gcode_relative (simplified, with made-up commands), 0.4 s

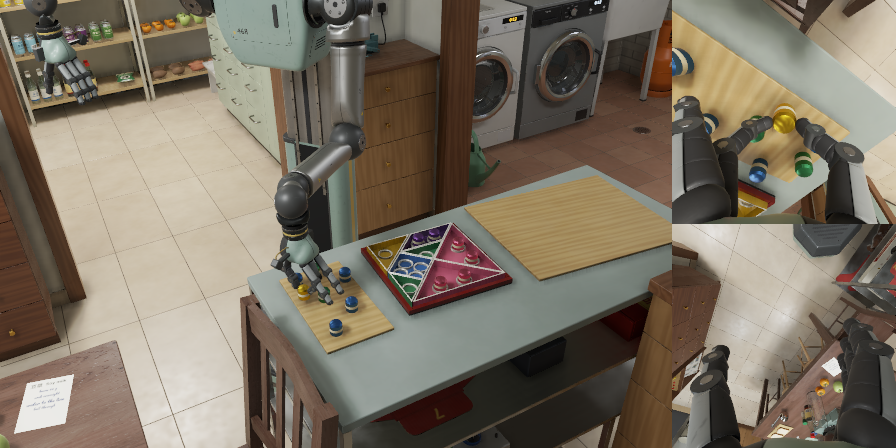R 490 -378 1253, 0 0 -100, 0 100 0, 126, tips 0 -75 145, 23 74 147, 0 74 147, -23 74 147. L 522 333 873, 1 4 -100, -10 -99 -4, 25, tips 0 23 145, 23 -94 136, 0 -20 147, -23 -93 137. Base. Camera 1507 1041 1817, -72 -44 -54, -49 87 -6

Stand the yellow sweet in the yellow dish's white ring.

T2 G91 G1 X-61.6 Y24.8 Z36.1 A0.0 B0.0 C0.0 S10.5
T2 M100 (index) 0.0 -1.3 -2.0
T2 M100 (ring) 0.0 -1.5 -1.1
